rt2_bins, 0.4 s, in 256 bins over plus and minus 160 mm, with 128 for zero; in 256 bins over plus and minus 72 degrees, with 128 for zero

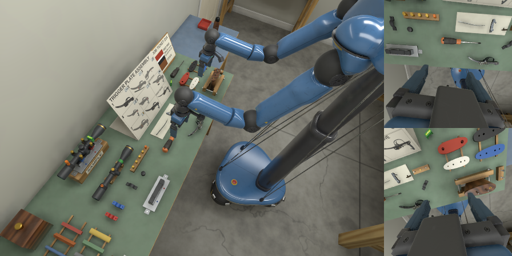R 586 -35 218, 0 0 -100, 0 -100 0, 94. L 488 407 247, 0 0 -100, 0 -100 0, 94. Base. Camera 235 936 1150, 19 -52 -84, -86 -50 12

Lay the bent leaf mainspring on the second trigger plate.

0 128 128 128 128 128 128 0 128 128 128 128 128 128 0 163 132 132
